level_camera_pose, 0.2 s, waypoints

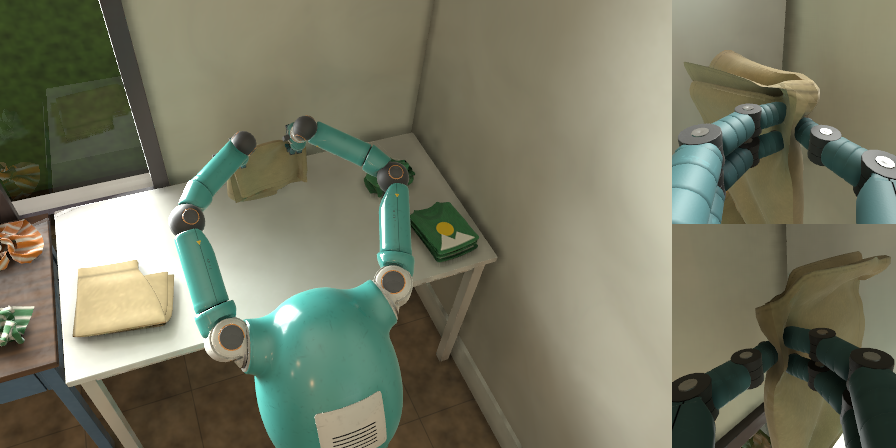R -108 1281 1456, -24 77 59, 28 64 -72, 1, tips 0 -12 144, 12 6 145, -12 6 146. L -285 1287 1385, -25 77 59, -28 -64 71, 2, tips 0 14 144, 12 -5 145, -12 -6 145. Base. Camera 1608, 3 76 65, 100 -4 0
R473820614476577559528564428001t500500500i500500500m500500500 L429822596475577559472436571002t500500500i500500500m500500500 B500500500

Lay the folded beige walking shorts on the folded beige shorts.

R473820614476577559528564428000t500526485i500483491m500479488 L429822596475577559472436571000t500476487i500520489m500517491 B493528494
